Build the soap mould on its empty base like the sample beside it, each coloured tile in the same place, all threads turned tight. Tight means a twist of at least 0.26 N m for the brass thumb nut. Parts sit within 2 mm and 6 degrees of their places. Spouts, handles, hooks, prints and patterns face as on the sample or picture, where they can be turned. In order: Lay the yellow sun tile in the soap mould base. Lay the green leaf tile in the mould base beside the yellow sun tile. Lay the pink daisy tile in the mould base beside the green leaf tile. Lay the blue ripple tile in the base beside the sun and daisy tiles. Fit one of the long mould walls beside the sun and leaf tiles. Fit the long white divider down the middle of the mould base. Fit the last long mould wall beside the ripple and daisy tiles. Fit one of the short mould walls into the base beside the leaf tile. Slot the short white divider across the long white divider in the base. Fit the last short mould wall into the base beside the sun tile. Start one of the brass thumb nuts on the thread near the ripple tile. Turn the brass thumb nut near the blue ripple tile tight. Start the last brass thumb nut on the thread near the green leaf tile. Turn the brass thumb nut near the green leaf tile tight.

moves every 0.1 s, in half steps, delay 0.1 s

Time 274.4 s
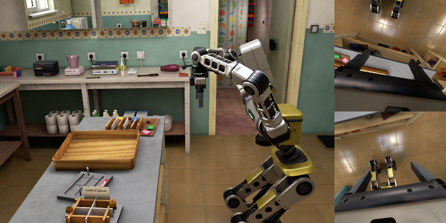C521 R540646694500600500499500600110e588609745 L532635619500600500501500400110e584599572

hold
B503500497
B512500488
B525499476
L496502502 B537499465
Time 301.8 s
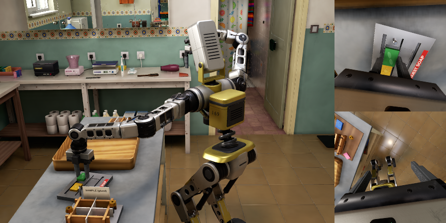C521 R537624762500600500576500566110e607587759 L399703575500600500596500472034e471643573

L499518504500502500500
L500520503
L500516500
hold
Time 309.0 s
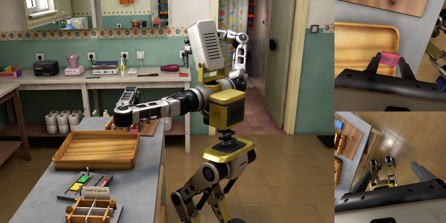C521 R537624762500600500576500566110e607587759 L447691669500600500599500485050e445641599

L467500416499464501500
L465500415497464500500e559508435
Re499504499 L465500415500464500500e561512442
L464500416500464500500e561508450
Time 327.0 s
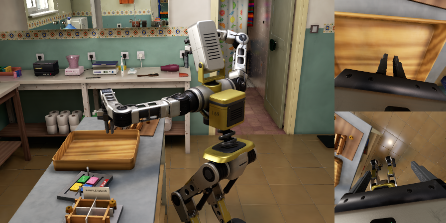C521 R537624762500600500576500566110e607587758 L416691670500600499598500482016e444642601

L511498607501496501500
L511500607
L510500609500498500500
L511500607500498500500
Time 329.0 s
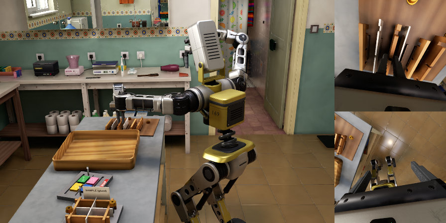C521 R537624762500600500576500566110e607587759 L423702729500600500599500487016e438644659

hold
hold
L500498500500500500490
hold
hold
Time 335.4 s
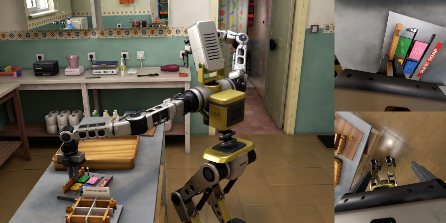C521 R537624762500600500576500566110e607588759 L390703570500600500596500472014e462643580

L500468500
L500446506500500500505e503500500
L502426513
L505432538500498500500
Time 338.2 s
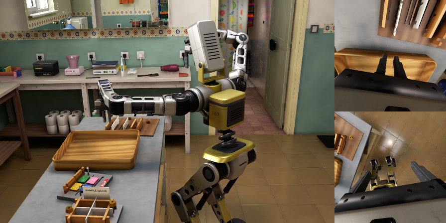C521 R537624762500600500576500566110e607587759 L408687700500600499599500484019e435639631

L515500603501496501500
L514504599
L512510594501498501500
L509520572500498500500
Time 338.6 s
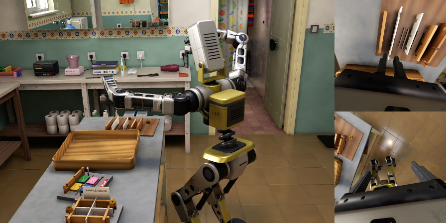C521 R537624762500600500576500566110e607587759 L412688722500600500599500487019e437638652

L505530538
L500528511
L500516500
hold
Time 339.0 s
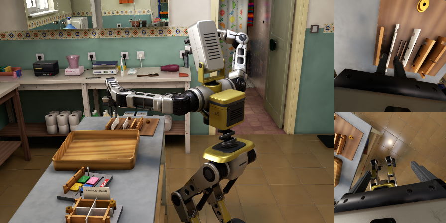C521 R537624762500600500576500566110e607587759 L413693729500600499599500487019e440640663

hold
hold
L501512501
L502526504
L503536503
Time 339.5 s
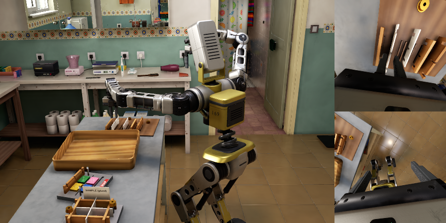C521 R537624762500600500576500566110e607587759 L413694730500600500599500487019e440641663

L501538501
L500532500
L500526500
L500514500
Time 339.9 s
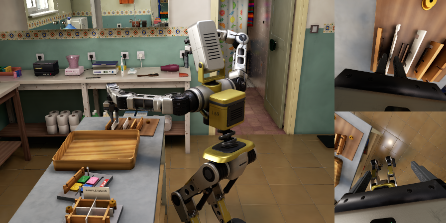C521 R537624762500600500576500566110e607587759 L413702730500600500599500487019e440645663

hold
hold
L500500500500500500481
hold
hold
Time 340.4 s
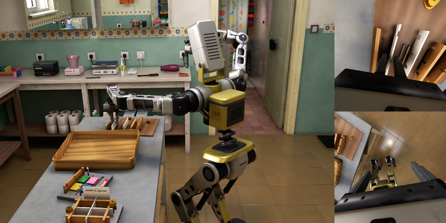C521 R537624762500600500576500566110e607587759 L413703730500600500599500487019e440645663

hold
hold
hold
L500480500
L498456496
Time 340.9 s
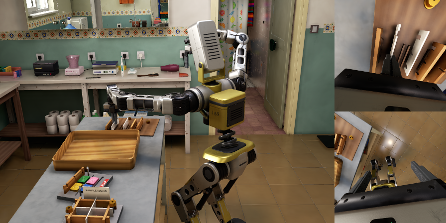C521 R537624762500600500576500566110e607587759 L413703730500600500599500487003e440645663

L498432482
L498422462
L495436435500502500500e483464431
L493462411500504500500e481476410
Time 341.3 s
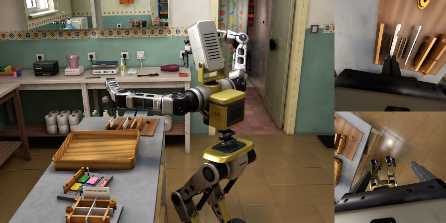C521 R537624762500600500576500566110e607587759 L413690726500600500599500487003e438640659

L492484398e485496400
L493494394499502499500
L493500394499504499500
L493500394
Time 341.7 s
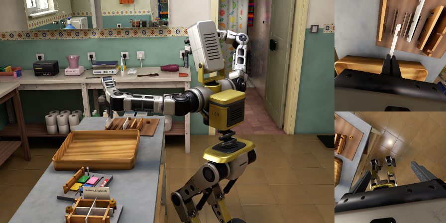C521 R537624762500600500576500566110e607588758 L411685705499600500599501485003e435637637

L493502394
L494500395500502500500
L493500397500504500500
L492500396499504499500
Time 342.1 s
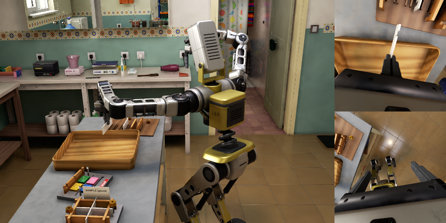C521 R537624762500600500576500566110e607588758 L410685682500600500599501483003e438639616

L493500394499504499500
L493500394
L493500394500502500500
L492500396500502500500
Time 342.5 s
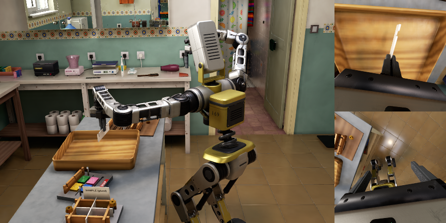C521 R537624762500600500576500566110e607588758 L408685656500600500598500480003e448641594

L492500396499504499500
L493500394
L493500394500502500500
L492500396500502500500
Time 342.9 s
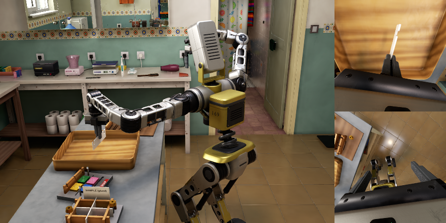C521 R537624762500600500576500566110e607588758 L407685636500600500598500478003e456643585

L492500396499504501500
Re500498500 L492500396e540510469
L493500394500502500500e535512475
L494500395500504500500
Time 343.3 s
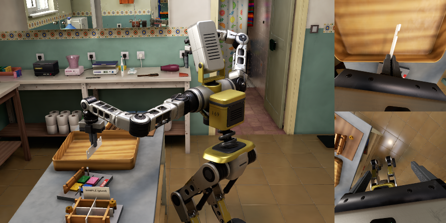C521 R537624762500600500576500566110e607587758 L405685610500600500597500476003e468645575

L493500394
L492500396499502499500
L492500396499502499500
L493502397499504501500e511504494
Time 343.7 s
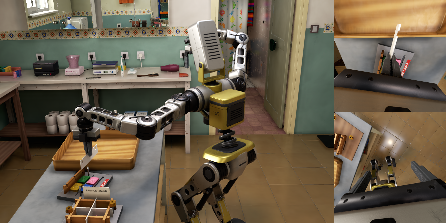C521 R537624762500600500576500566110e607587759 L404685590500600501597500474003e472644573

L493512403
L495524415500502500500
L496540449
L498550482
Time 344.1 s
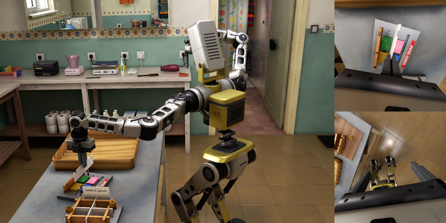C521 R537624762500600500576500566110e607587759 L402688569500600501596500472003e473645572

L499542499
L499528501
hold
hold
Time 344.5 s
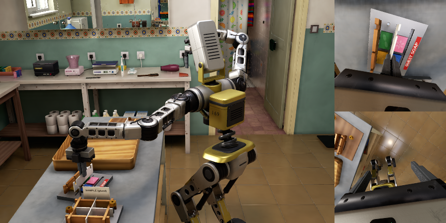C521 R537624762500600500576500566110e607587759 L402697567500600500596500472003e474645572

hold
hold
L501508501500502500500
L501516501
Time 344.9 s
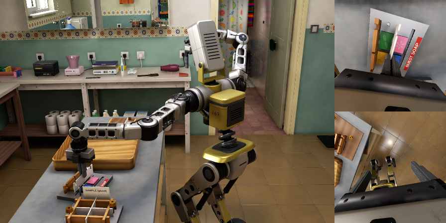C521 R537624762500600500576500566110e607587759 L402697567500600500596500472003e474645572

L500518500
L500516500
L500516500
L500514500e500508500
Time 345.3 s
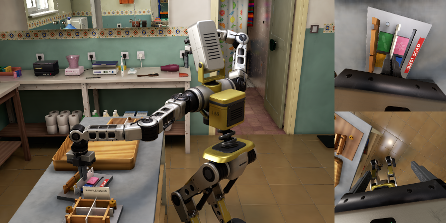C521 R537624762500600500576500566110e607587758 L402701567500600500596500471003e474646572

L500508500e500508500
Le503504500
L500502500
hold
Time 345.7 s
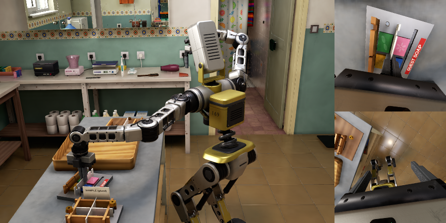C521 R537624762500600500575500566110e607588758 L402702567500600500596500471003e474647572

L500502500500500500510
hold
hold
hold
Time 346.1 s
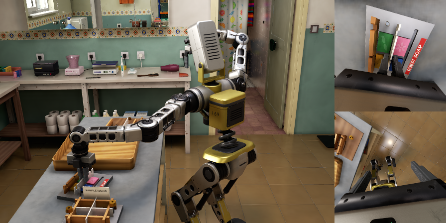C521 R537624762500600500576500566110e607587758 L402703567500600500596500471013e474647572

L500496500
L500480500
L500460503500500500512
L506440517
L511434535
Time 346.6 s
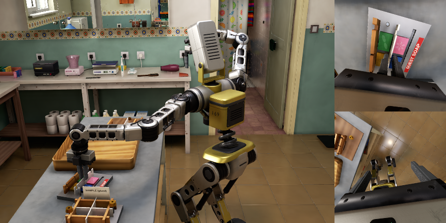C521 R537624762500600500576500566110e607587758 L402698567500600500596500471022e474646571

L520458563500498500500e511502494
L526486588e515508493
L531500598500496500500e511506494
L532502600e504508498
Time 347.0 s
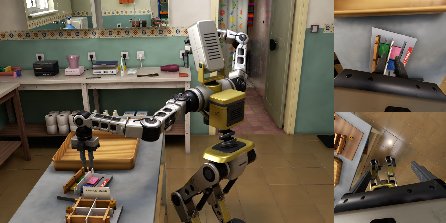C521 R537624762500600500576500566110e607587758 L406689580499600500596501472025e477645570

L532502602501496499500
L530502602
L531502601501498499500
L531500601501498499500e478504512
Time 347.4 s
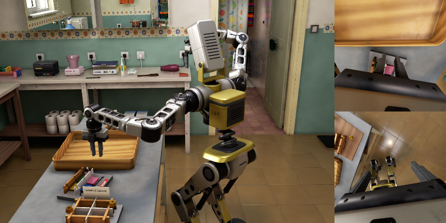C521 R537624762500600500576500566110e607587759 L413689601500600500597500475025e477646570

L532500600501496499500
L531500601
L531500601500498500500
L531500601500496500500
